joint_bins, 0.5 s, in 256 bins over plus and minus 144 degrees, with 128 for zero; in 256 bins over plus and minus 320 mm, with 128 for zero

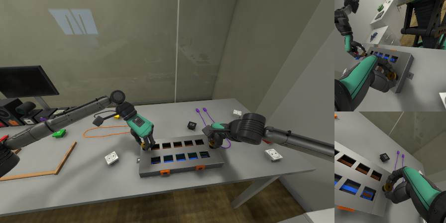R joints 78 62 -80 127 45 -71 65, 478 -158 874, -1 0 -100, 100 9 -1, 20, tips 14 30 124, 25 66 125, 6 65 125, -10 43 56, -22 42 51. L joints 73 52 -67 98 110 -82 -74, 445 143 874, 1 -1 -100, 42 91 0, 20, tips 17 -29 124, 24 -64 125, 6 -65 125, -10 -43 56, -22 -42 51. Torso joints 218. Base. Head 5 29. Camera 158 9 1281, 79 8 -61, 9 -100 -1

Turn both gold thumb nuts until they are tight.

127 115 129 122 125 101 159 60 126 119 131 129 133 130 128 132 130 128 128 128 128 128 128 134 117 123 118 127 109 101 61 129 137 131 129 123 129 128 123 130 128 128 128 128 128 128 128 128 128 128 128 128
